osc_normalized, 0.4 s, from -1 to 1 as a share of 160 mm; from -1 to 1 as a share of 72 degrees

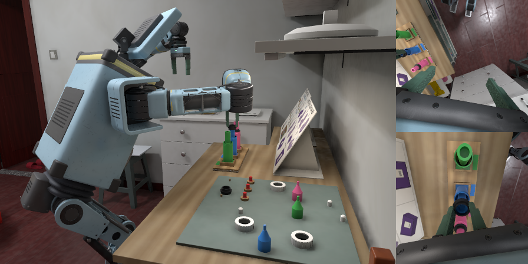R 554 -181 171, 0 0 -100, -78 62 0, 30. L 484 120 403, 0 0 -100, 0 100 0, 110. Base. Camera -384 -1179 476, 58 78 -24, 80 -60 -3

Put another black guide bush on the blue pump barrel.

[-0.001, 0.000, -0.064, 0.000, 0.000, 0.000, 1.00, 0.000, 0.000, 0.000, 0.000, 0.000, 0.000, -1.00, 0.000, 0.000, 0.000]
